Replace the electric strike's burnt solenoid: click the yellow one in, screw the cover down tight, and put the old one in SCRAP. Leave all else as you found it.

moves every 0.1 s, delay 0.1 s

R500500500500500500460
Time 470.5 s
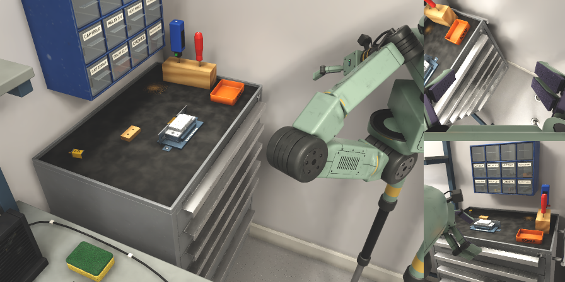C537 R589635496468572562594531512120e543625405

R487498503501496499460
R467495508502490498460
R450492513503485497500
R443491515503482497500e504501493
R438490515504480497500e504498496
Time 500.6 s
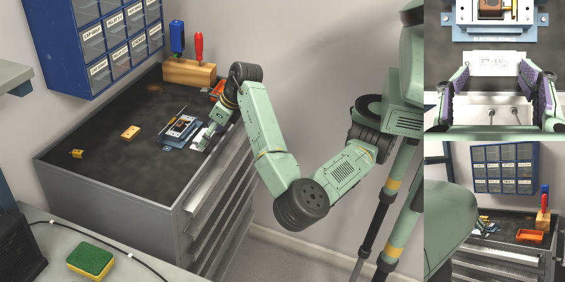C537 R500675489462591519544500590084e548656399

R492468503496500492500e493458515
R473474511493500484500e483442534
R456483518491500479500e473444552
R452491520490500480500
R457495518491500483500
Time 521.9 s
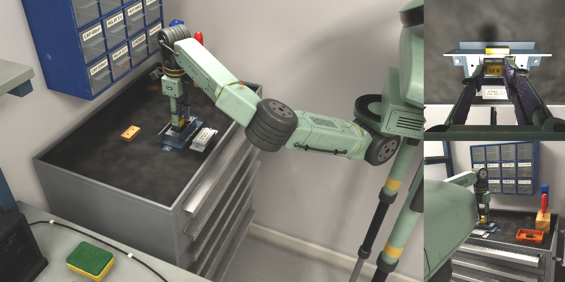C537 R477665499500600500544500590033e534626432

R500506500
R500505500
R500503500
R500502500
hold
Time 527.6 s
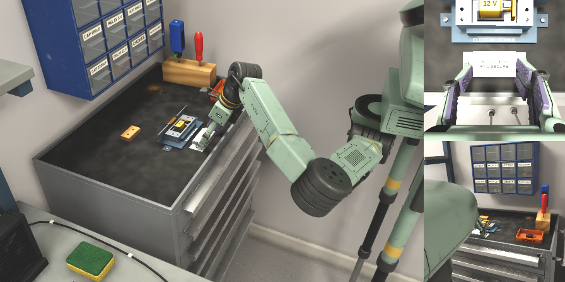C537 R500675489462591519544500590072e556640396

R500500500500500500490
R500500500500500500490
hold
hold
hold
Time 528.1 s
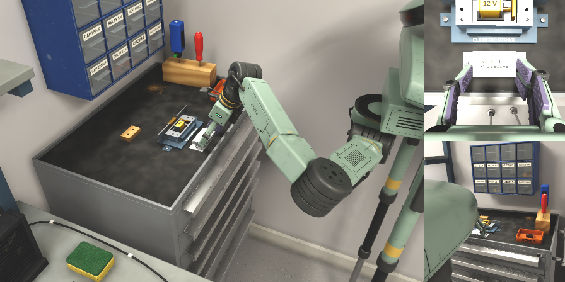C537 R500675489462591519544500590072e556640396

hold
R500485500
R498470501
R489463505
R479468510
R468480515
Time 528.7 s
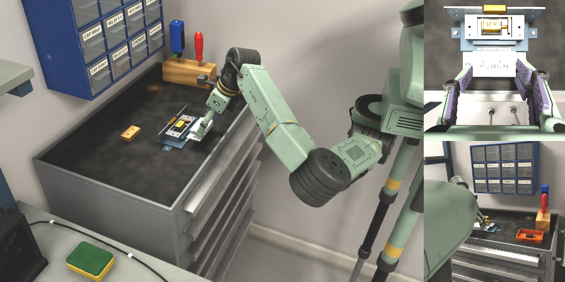C537 R497664491462591519544500590072e555635398

R464492517
R468502515
R477506511
R488505505
hold
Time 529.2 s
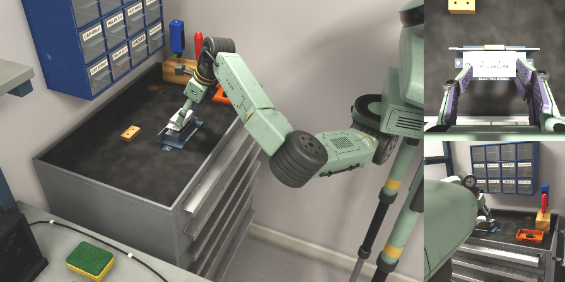C537 R482662498463591519544500590072e546632409

hold
hold
hold
R500503500
R499507501
R499509500
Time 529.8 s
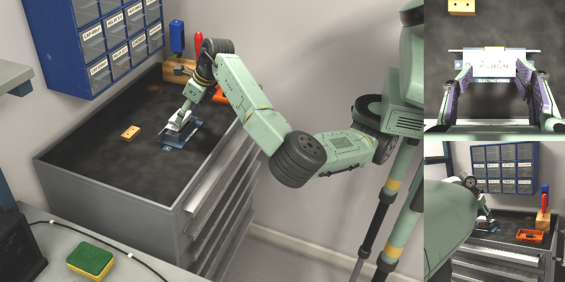C537 R482662498462591519544500590072e545632409

R500509500
R500507500
R500506500
R500506500
R500505500
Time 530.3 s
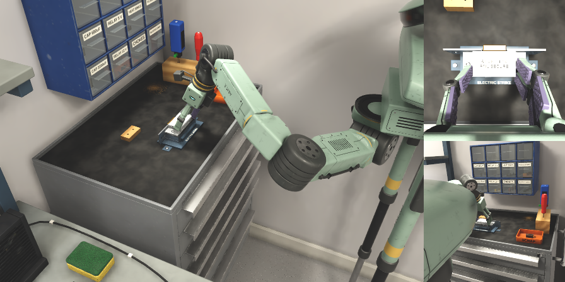C537 R482667498462591519544500590072e545634409

R500503500
hold
hold
R500500500
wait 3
R500500500500500500512
hold
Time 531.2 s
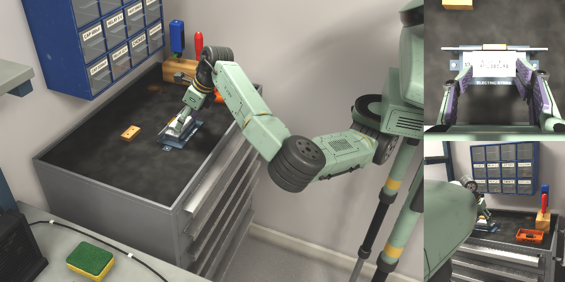C537 R482667498462591519544500590072e545635408

hold
hold
hold
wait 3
R504487500
R508473503
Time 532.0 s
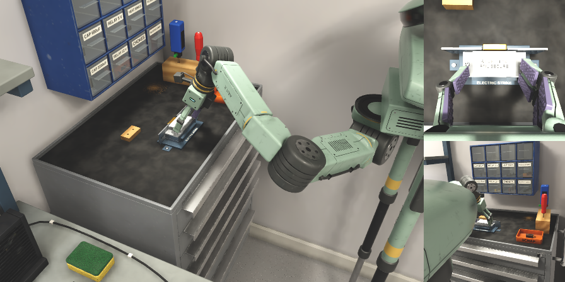C537 R482667498462591519544500590084e545635408

R509462517502499502500
R507461533503499503500e487488524
R504464547504498503500e478493534
R501468555505498503500e476493541
R500469558506498504500e476495545
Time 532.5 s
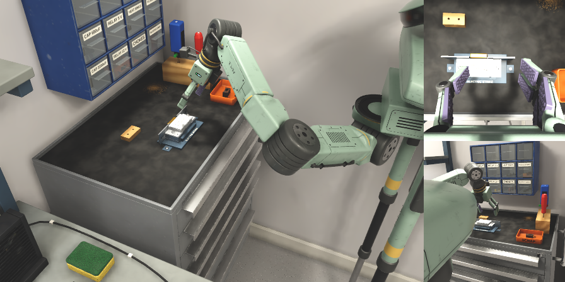C537 R485651510459589522543497590084e541628417

R500470558506498505500e480493547
R500470557505498505500e481496550
R500470557505498505500e485494552
R500470558506498505500e490491552
R499471557506498505500e493493554
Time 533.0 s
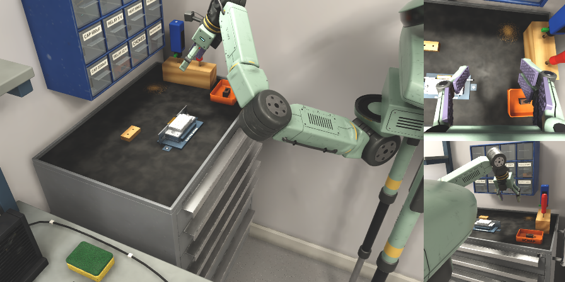C537 R486635539452583528540492591084e531625443

R499472559504498505500e497492559
R497476559502498505500e501494563
R496482559498499506500e506494567
R495489554495499506500e512493565
R494495544494499506500
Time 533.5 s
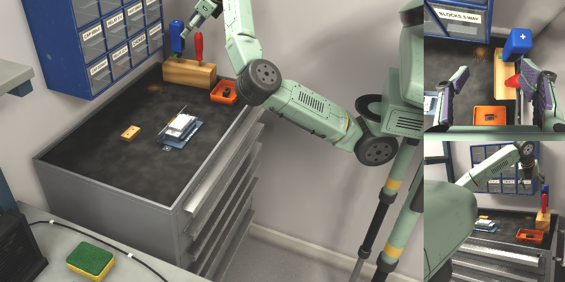C537 R485622569445578530537491592084e531621475

R494498531495499505500
R496499516497500503500
hold
hold
R499500499500500501500
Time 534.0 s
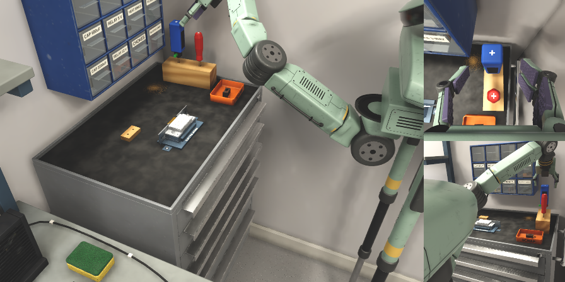C537 R484620583441577524537500593084e537618492

R498502501500500501482
R493509502500500500500
R486518503501500499500
R479526505
R477529506
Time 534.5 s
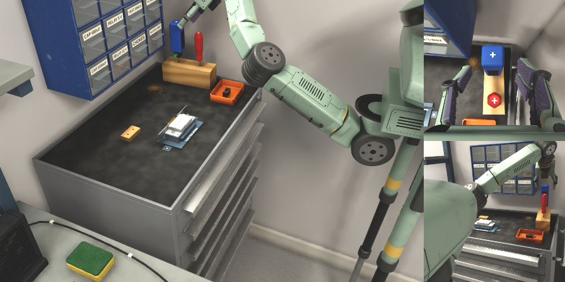C537 R481624584441577524537499593071e536620492

R481526506
R486518505
R493509503
hold
hold
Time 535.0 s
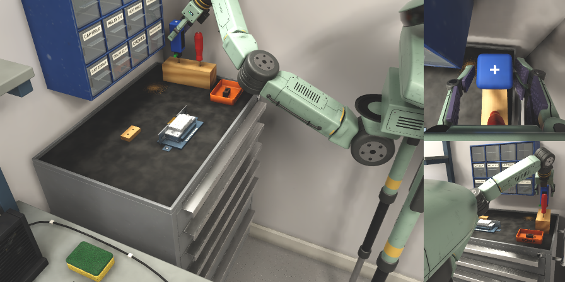C537 R472635587441577524537499593066e533626494

hold
R500500500500500500460
R500500500500500500460
R500500500500500500460
R500500500500500500460
R500500500500500500460
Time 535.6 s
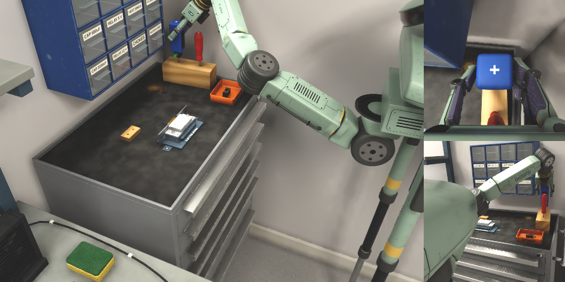C537 R472635587441577524537499593054e533626494

R500500500500500500460
R500500500500500500490
R500500500500500500490
R500500500500500500490
hold
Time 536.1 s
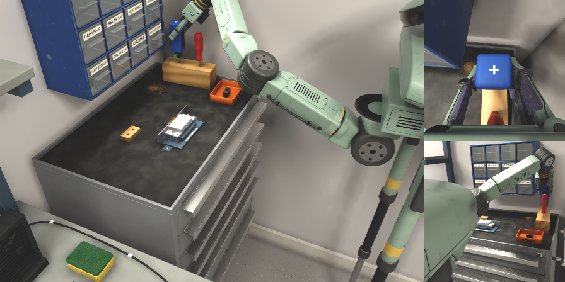C537 R472635587441577524537499593042e533626494

hold
hold
hold
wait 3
R500485500
R500468500
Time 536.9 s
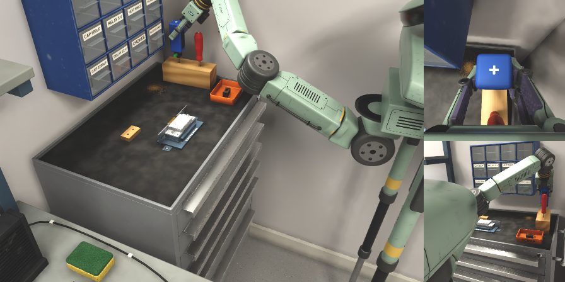C537 R472635587441577524537499593042e533626494

R501451499
R503447497
R513458483500502498500
R522472466500505495500
R520492449505506493500
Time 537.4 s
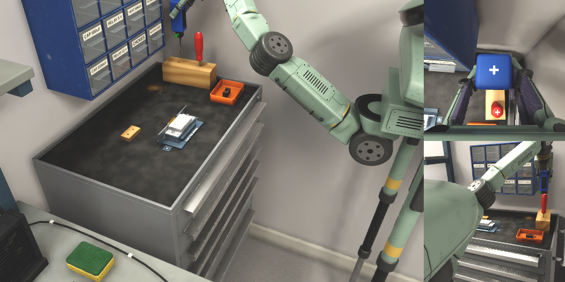C537 R476614583443578525538498592042e542616501

R513506440510506491500e467519418
R503517437515504490500e468535416
R497521436518503489500
R494522437519503489500
R493524437519503489500
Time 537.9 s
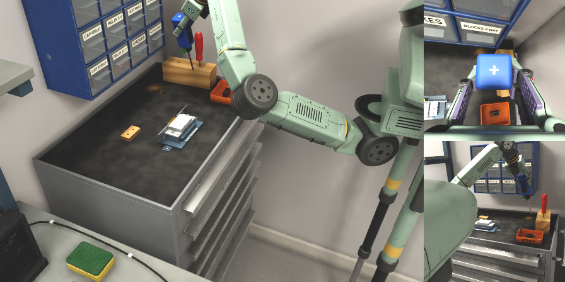C537 R479619553458578547544471585042e528627462

R493525438520503489500
R493527439520503489500
R494527440519503490500e508566454
R494529440519503490500
R494530441520503490500
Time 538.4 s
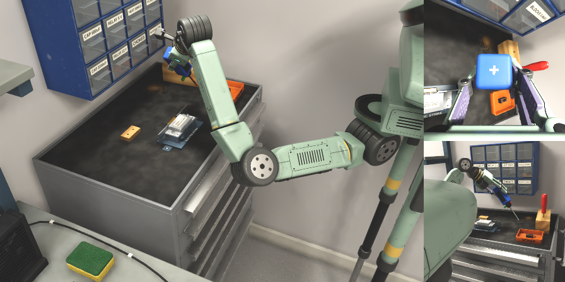C537 R475632522475563573539437567042e527657431

R494530442520503490500
R494530446518503490500
R495530452516502491500
R497526469511502494500
R499522483506501497500
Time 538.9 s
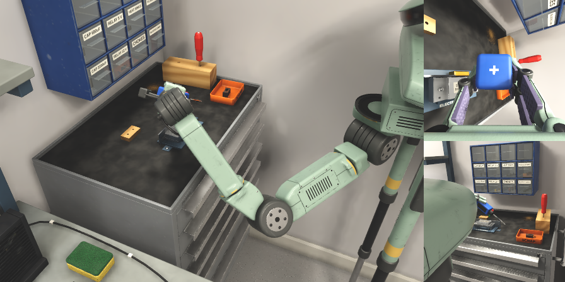C537 R471647495487540591530414542042e536686418

R501516495
R501511498
R500508499
R500508500
R500506501
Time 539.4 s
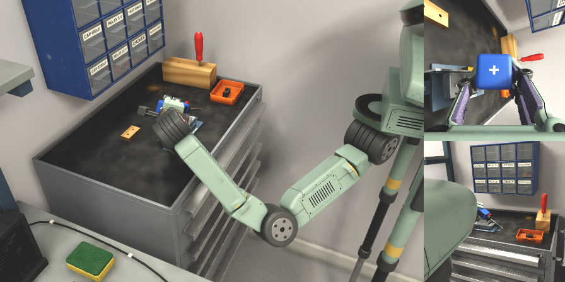C537 R471654493488538592529413540042e540694417

hold
hold
R500488500499500500500
R500475499497500501500
R498459498489499505500
R496451496480499510500e484435497
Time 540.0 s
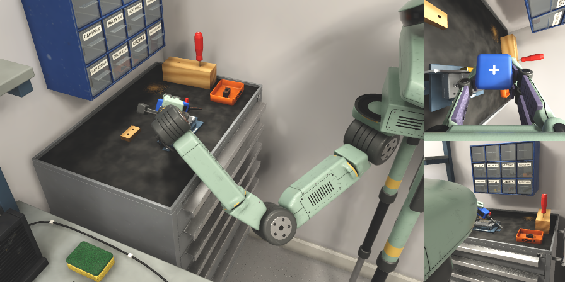C537 R471651493488540591529414541042e539691417

R497447494472499517500e486423500
R499448493469500522500
R502454494467501525500
R504463495468502525500
R506476497470502524500e516449492
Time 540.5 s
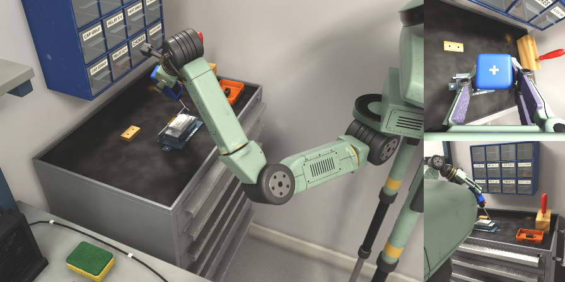C537 R470627490470571564550454573042e534654417

R506488498475502520500e517464489
R505503498484501513500e512485489
R503513499493501506500
R500513499
hold
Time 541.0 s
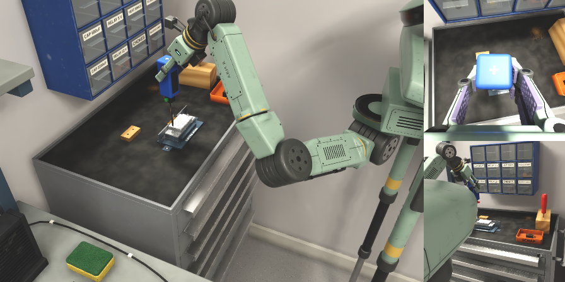C537 R472623489449577537559500581042e539640413

hold
hold
R501501500
R501502501
R501504500
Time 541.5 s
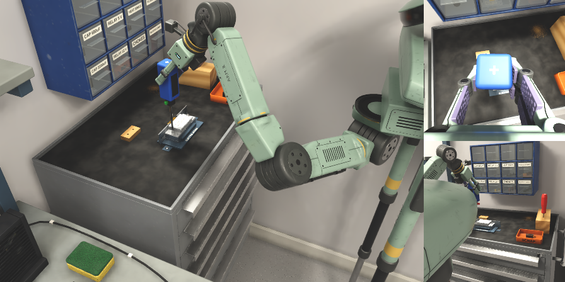C537 R472625489449577538559500581042e539641413

R501506500
R501508500
R501508500
R500508500
hold
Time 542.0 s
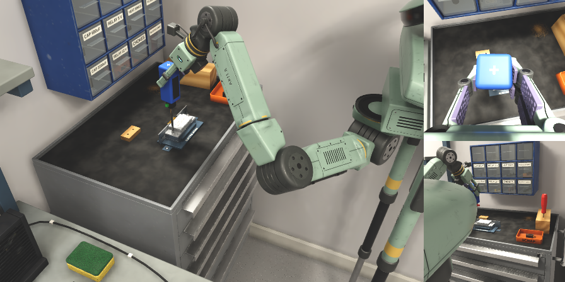C537 R473626489448576537559501581042e540642411

hold
hold
R498509502
R498510502
hold
